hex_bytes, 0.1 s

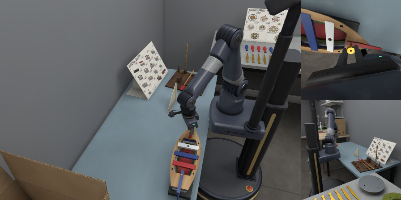R 177 874 791, 17 99 4, -22 0 98, 24. Base. Camera 1788, -3 64 77, 100 4 0

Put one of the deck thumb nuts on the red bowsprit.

800800800800800800FF9800800800
